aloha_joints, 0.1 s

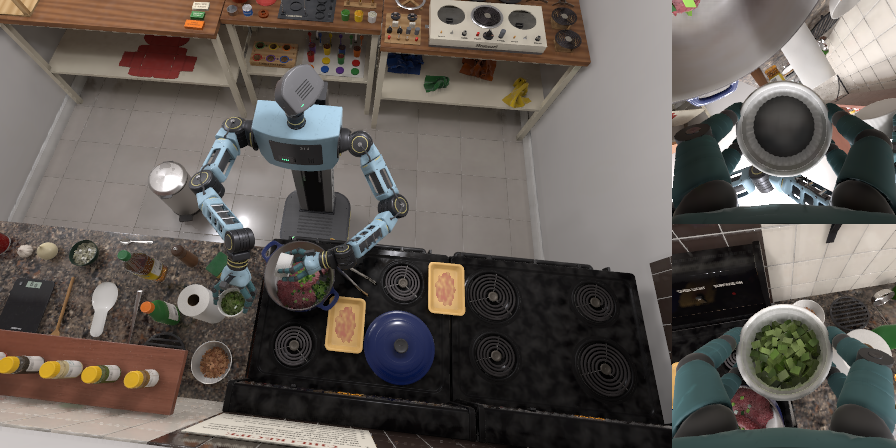R joints 100 12 -71 58 -129 86 -39, 707 -106 353, 70 -12 -71, -17 -98 0, 78, tips 19 -47 131, 19 48 131, -19 46 131, -19 -45 131. L joints 53 38 -44 94 -71 56 7, 547 20 234, 16 -93 -32, 84 -4 55, 75, tips 19 46 131, 19 -45 131, -19 -45 131, -19 45 131. Torso joints 765. Base. Camera 857 238 1490, -36 -4 -93, -11 99 -1
[0.927, 0.657, -0.771, 1.637, -1.232, 0.980, 0.117, 0.68, 0.019, 0.046, 0.131, 0.019, -0.045, 0.131, -0.019, -0.045, 0.131, -0.019, 0.045, 0.131, 1.753, 0.209, -1.246, 1.014, -2.252, 1.494, -0.680, 0.70, 0.019, -0.047, 0.131, 0.019, 0.048, 0.131, -0.019, 0.046, 0.131, -0.019, -0.045, 0.131, 0.765, 0.000, 0.000, 0.000]

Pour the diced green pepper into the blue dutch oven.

[1.144, 0.598, -0.907, 1.582, -1.368, 1.171, 0.169, 0.54, 0.018, 0.014, 0.126, 0.019, 0.002, 0.119, -0.019, 0.003, 0.118, -0.019, -0.003, 0.118, 1.754, 0.210, -1.245, 1.018, -2.251, 1.496, -0.679, 0.57, 0.019, -0.015, 0.126, 0.020, 0.003, 0.122, -0.018, 0.001, 0.120, -0.018, -0.001, 0.120, 0.765, 0.000, 0.000, 0.000]
